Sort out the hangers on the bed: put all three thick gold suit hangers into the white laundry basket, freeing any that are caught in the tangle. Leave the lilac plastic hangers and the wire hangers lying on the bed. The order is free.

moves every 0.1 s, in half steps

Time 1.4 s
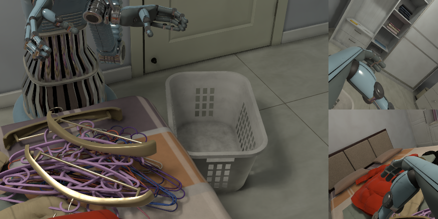C537 R428675553580545460457497410108t516523626i525655627m507655627r489656622l472656603e339642589 L500699616555523420417500444108t516477626i525345627m507345627r489344622l472344603e450753668

hold
hold
Lr500512503l500503502
Lr499548501l502530515
Li501500500r500578477l507571508
Lr502572450l509585471
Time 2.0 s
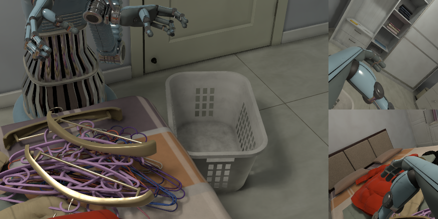C537 R428675553580545460457497410108t516523626i525655627m507655627r489656622l472656603e339642589 L501699616555523420417500444108t516477626i525345627m507345627r488413611l477401617e450753668

Lr502539454l504556448
Lr501512474l502520459
Lr501502493l500502481
Lt500501499r500501497
Lt500500499l501499496
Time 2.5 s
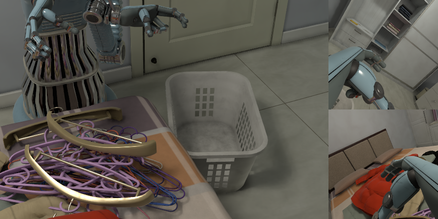C537 R428675553580545460457497410108t516523626i525655627m507655627r489656622l472656603e339642589 L501699616555523420417500444108t516477626i526345627m507345627r490437572l479439565e450753668

Lt500499500i500501500m500501500r500500499l501500498
R493492498 L499500496501502498500t500493502i500512500m500512500
R481480493 L496502487506508494500t500491502
R469466488 L493504477512514490500t500490500i500512500m500512500l501500499
R457452484 L490506467515518487500t500488500i500512500m500512500
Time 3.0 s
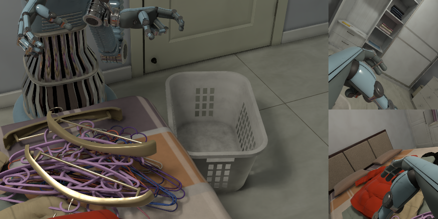C537 R423670551580545460457497410108t516523626i525655627m507655627r489656622l472656603e334641592 L499699612550525417414508450090t516465628i526359627m506359627r491437572l479439563e451754670

R450446480 L488506462516522485500t500490499i500512500m500512500
R449444478 L487508458519524482500i500512500m500512500
R449442478 L489510455519526482500i500512500m500512500e549500525
R447442478 L489510455519526482500i500512500m500512500e558496518
R450444480 L487508458519524482500i500505500m500510500e549496516
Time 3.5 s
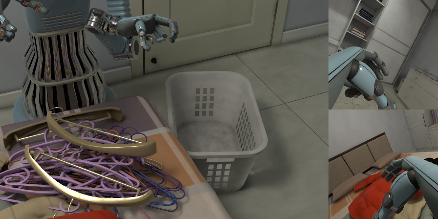C537 R409655545580545461457497410108t516523626i525655627m507655627r489656622l472656603e317643601 L495702599536534413408531474061t516457627i526380627m506379627r491437572l479439563e462755677

R450446480 L487508458520524483500t500506502i500505500m500505500e540494515
R457454484 L487508456520526483500t500510502i500501500m501500500e540492513
R469464488 L487506456519526482500t500502501i499505500m500502500r500500497l501500497e541492511
R483480491 L489506455519526482500t500493498i500502500m500501500r500501500l501500500e542490506
R493492498 L489506455518526482500t500491498r500500501e545488503
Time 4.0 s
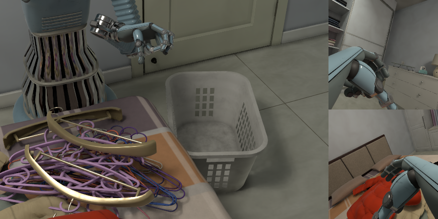C537 R400645541580545461457497410108t516523626i525655627m507655627r489656622l472656603e309645606 L491705587522545414413548503060t516461629i525384627m507383627r491437571l479439562e473752679

R498496501 L489506455518524482500e546484501
L488506454519524482500t500495499
L487504456519526482500t500488500
L487506456519526482500t500488500
L485506458519524482500t500488499
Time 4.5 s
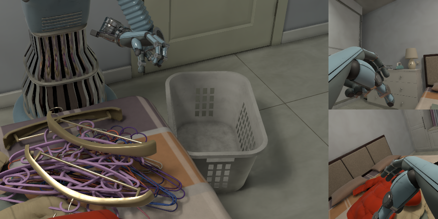C537 R400645541580545460457497410108t516523626i525655627m507655627r489656622l472656603e309645606 L487708574511558419426559532045t516445628i526384627m507383627r491437572l479439563e485747679

L482504462518524482500t500498500i500502500m500502500r500500499l501500499
L479504465517526480500t500494500i499506499m500506499r500500496l501500497e549468489
L477504467517526480500t500497500i500501500m500501500r499500500l501500500e551464489
L476504468517524480500t500492500i500502500m500502500r499500498l500500498e546464486
L473502473517524480500t500499499i500496500m500497500r500500502l500500502
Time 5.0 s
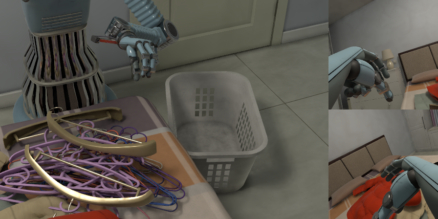C537 R400645541580545460457497410108t516523626i525655627m507655627r489656622l472656603e309645606 L481710565506570428449564557033t516437628i525387627m507387627r490437570l479439561e498739675

L468502476516526478500i500497500m500497500l501500501
L465504481516526478500
L464504484514526479500
L462502486514526479500t500501500
L460502491514524479500
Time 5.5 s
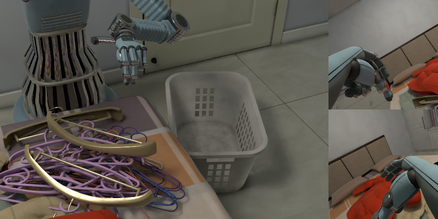C537 R400645541580545460457497410108t516523626i525655627m507655627r489656622l472656603e309645606 L471712561506578438478561576037t516437627i525384627m507384627r491437571l479439563e507729671

L456502494512524478500e530456481
L456502494512526478500e529454479
L455502497514526477500e524456476
L455504497514526477500e521456473
L453502498512526478500e518454471
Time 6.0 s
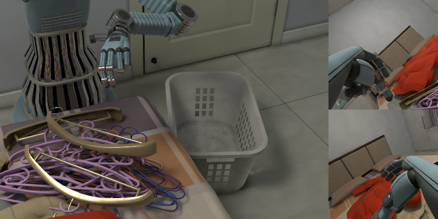C537 R400645541580545460457497410108t516523626i525655627m507655627r489656622l472656603e309645606 L459713560510584446510553584037t516437627i525384627m507384627r491437571l479439563e514717664

L455502497513526479500
L455502497514524479500
L455504497514524477500
L455504497512526478500
L453512498513526479500
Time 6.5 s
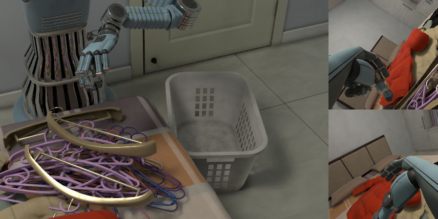C537 R400645541580545460457497410108t516523626i525655627m507655627r489656622l472656603e309645606 L447715559517587454540537584037t516437627i525384627m507384627r491437571l479439563e516706655

L453524498511524480500
L460532498509518483500
L468534499507512488500
L481524500502508493500
L492508500
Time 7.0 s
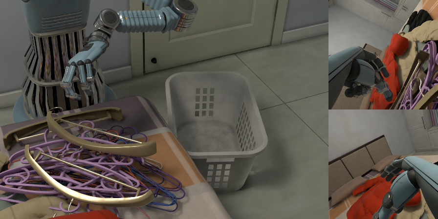C537 R400645541580545460457497410108t516523626i525655627m507655627r489656622l472656603e309645606 L438723559522587457554526580037t516437627i525384627m507384627r491437571l479439563e513703648

L498500501
hold
hold
R500508500 L500506500e498514501
R501524498e501514498 L500524500502500501500e494550500
R503542495502500501500e501528496 L502542499e489586499
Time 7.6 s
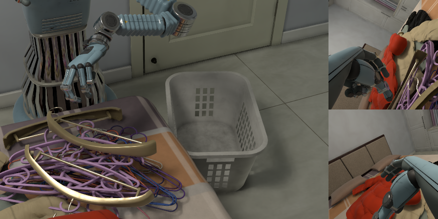C537 R400649541580546460457497410108t516523626i525655627m507655627r489656622l472656603e309646606 L438727559522588458555525580037t516437627i525384627m507384627r491437571l479439563e512708648

R503550495e500542492 L502552499e485602498
R501552498e498548488 L500552500e485598498
R501546502e498550488 L498546501e486586496
R499538504e498550488 L500538500e488578493
R499532504e500550485 L501532502e487576491
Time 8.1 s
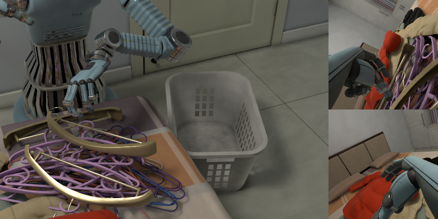C537 R401662540580546461457497410108t516523626i525655627m507655627r489656622l472656603e309659603 L438740558521588458555525580037t516437627i525384627m507384627r491437571l479439563e509733647

R498522507498500499500e502550485 L499522502e485570486
R498506507e500532492 L499506502498500499500e486550488
Le490522495
R499494504
hold
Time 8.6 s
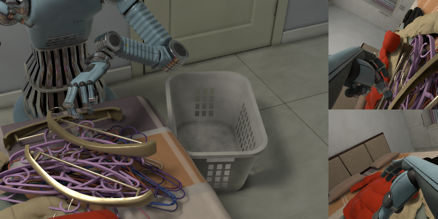C537 R400664541580545460457497410108t516523626i525655627m507655627r489656622l472656603e309666601 L438741559522587457555526580037t516437627i525384627m507384627r491437571l479439563e506744645

hold
L495514491
L490528480
L485544471
L482556468501502498500
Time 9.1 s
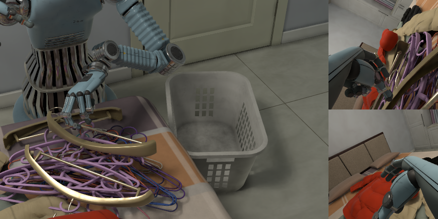C537 R400664541580545460457497410108t516523626i525655627m507655627r489656622l472656603e309666601 L436749554522588457555525580037t516437627i525384627m507384627r491437571l479439563e503747645

L484558474
L488552481
L493542490
L496530493
L497516497
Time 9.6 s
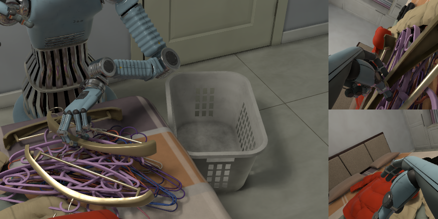C537 R400664541580545460457497410108t516523626i525655627m507655627r489656622l472656603e309666601 L433760549523588457556524579037t516437627i525384627m507384627r491437571l479439563e498752646

hold
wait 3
Lt500495499i500505500m500505500
hold
Lt500495500i500505500m500505500
Lt500496501i500505500m500505500
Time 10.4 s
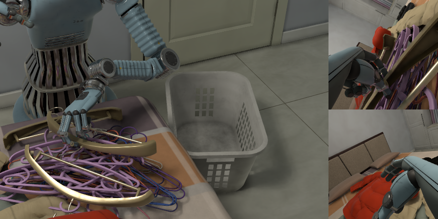C537 R400664541580545460457497410108t516523626i525655627m507655627r489656622l472656603e309666601 L433761550522588457556524579027t517432626i525389627m507388627r491437571l479439563e498752646

Lt500496500i500505500m500505500
Lt500495499i500505500m500505500
Li500505500m500505500
Li500505500m500505500
Lt500503502i500501500m500499500
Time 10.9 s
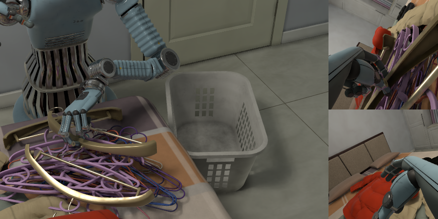C537 R400664541580545460457497410108t516523626i525655627m507655627r489656622l472656603e309666601 L433761549522588457556525579015t517427627i526396627m507395628r491437571l479439563e498752646

Lt500499499i500502499m500503499r500500499l501500499
Lt500492498i499505499m500506498r500500496l501500496
Lt501486496i499508498m500509497
L501498502r499500496l501500496
L502486501t501488496i499508498m499508498r499500496l501500497
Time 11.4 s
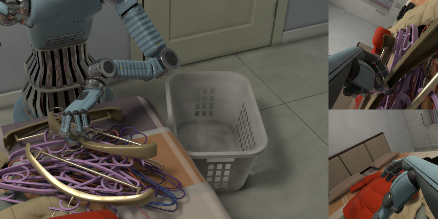C537 R400664541580545460457497410108t516523626i525655627m507655627r489656622l472656603e309666601 L433760550523588457556524579011t516425627i526398627m507397627r491437567l480439559e498752646

L503470503t501489493r499500496l501500497
L504452505r500500496l500500497
L504440507r500500496l500500497
L504434507t501487495i498510498m500510497r500500496l500500497
L504436505
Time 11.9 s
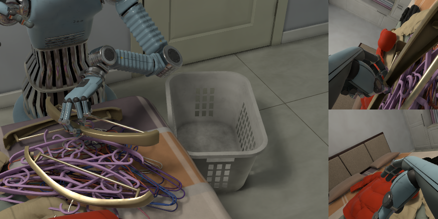C537 R400664541580545460457497410108t516523626i525655627m507655627r489656622l472656603e309666601 L434748551522588457556525579009t516424625i526399627m506398627r491438561l479439554e501747641

L504450505r499499498l500499497
L503466503
L501482502
Lr500498499
hold
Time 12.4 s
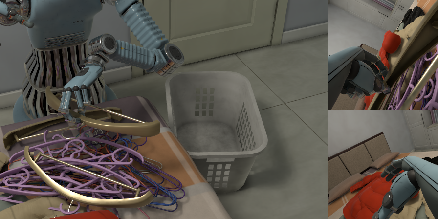C537 R400664541580545460457497410108t516523626i525655627m507655627r489656622l472656603e309666601 L435740552522588457556525579009t516424625i525399627m507398627r491437558l478438551e501743638

hold
L520500504500494500500e512498513
L545502509501486502500e520500525
L570506516501480502500e527506540
L589508519501474502500e532506551
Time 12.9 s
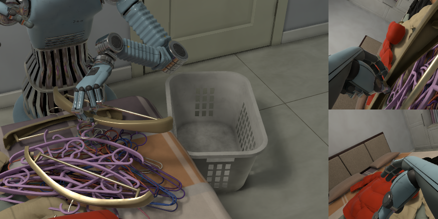C537 R400664541580545460457497410108t516523626i525655627m507655627r489656622l472656603e309666601 L446741554526588460546525585009t516424625i525399627m507398627r491436558l478438551e505743643

L600508520501470502500e532504557
L604508520501468502500e530502558
L607508522501466502500e528502556
L607508522501466502500e525500555
L605508522501468502500e522496552
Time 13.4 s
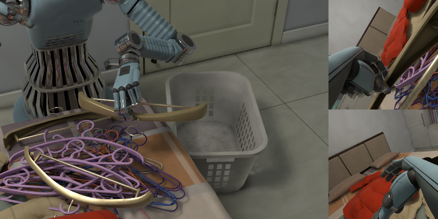C537 R400664541580545460457497410108t516523626i525655627m507655627r489656622l472656603e309666601 L476743560534589469518526595009t516424625i525399627m507398627r491436558l478438551e513744659

L605510522501468502500e518496551
L604512525501466504500e515498550
L603514529501466504500
L600520534503466503500
L598524539504464505500
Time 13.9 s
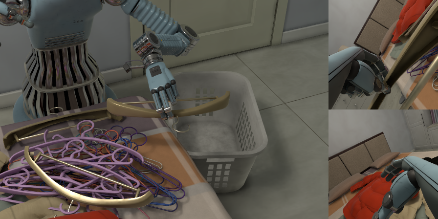C537 R400664541580545460457497410108t516523626i525655627m507655627r489656622l472656603e309666601 L504748569537591482486525596009t516424625i525399627m507398627r491436558l478438551e517743674

L594528547504464505500
L589534552504464505500
L584538556502464508500
L579542562503464510500e494504550
L574546565505466509500
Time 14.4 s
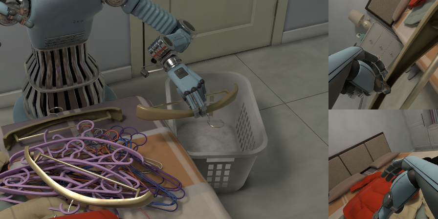C537 R400664541580545460457497410108t516523626i525655627m507655627r489656622l472656603e309666601 L527759585533594496454520586009t516424625i525399627m507398627r491436558l478438551e516745688

L567548569505466509500
L562552573505466509500
L557554577505468511500
L551556579505470511500
L545554580505470511500
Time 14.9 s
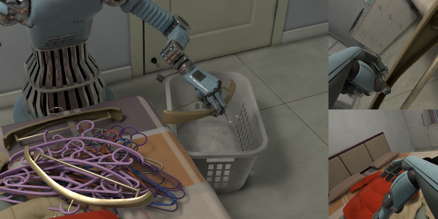C537 R400664541580545460457497410108t516523626i525655627m507655627r489656622l472656603e309666601 L543774606523597508429511569009t516424625i525399627m507398627r491436558l478438551e511748702

L542554583505472511500
L539556586505474511500t502488495m499511496r499499499e478498551
L531556589505476511500e476496553
L525554589504478513500e472498552
L519554590504480513500e468496554
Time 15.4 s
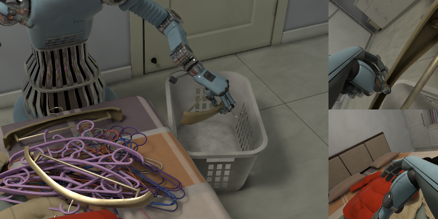C537 R400664541580545460457497410108t516523626i525655627m507655627r489656622l472656603e309666601 L551789630508599515414499551009t517424625i525399627m507398627r490435557l478438551e503748717

L514552594504482513500e466492554
L510552595504484513500e465488557
R500500500 L504552595503486511500e464486555
L500552596503486511500
L498552595504488513500
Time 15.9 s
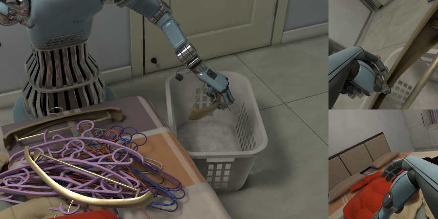C537 R400664541580545460457497410108t516523626i525655627m507655627r489656622l472656603e309666601 L552804657493598518409487539009t517424625i525399627m507398627r490435557l478438551e493745733

L498556590504490513500
L497564587503490511500
L499578571503490510500
L498590555502492508500
L499600532501496504500
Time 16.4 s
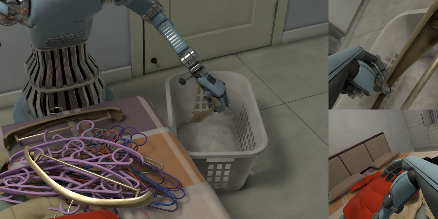C537 R400664541580545460457497410108t516523626i525655627m507655627r489656622l472656603e309666601 L551825676482597519408477531009t517424625i525399627m507398627r490435557l478438551e484745739

L498604515501498502500
L499606504
L500608500
L499608496
L501608496
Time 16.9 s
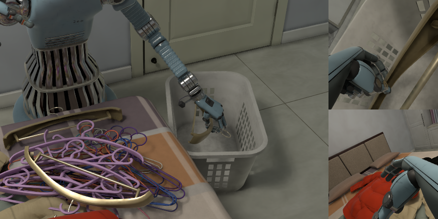C537 R400664541580545460457497410108t516523626i525655627m507655627r489656622l472656603e309666601 L551856678481596519408476530009t517424625i525399627m507398627r490435557l478438551e480758726

L501608496
L501604498
L501590496
L503574495
L506554498501500498500
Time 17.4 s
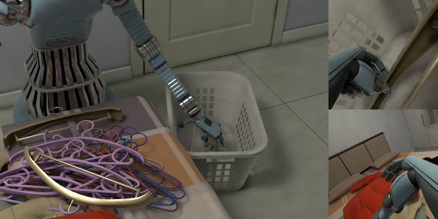C537 R400664541580545460457497410108t516523626i525655627m507655627r489656622l472656603e309666601 L551881678482596519408476530009t517424625i525399627m507398627r490435557l478438551e483768702

L504538499
L494522494500500500500
hold
hold
hold
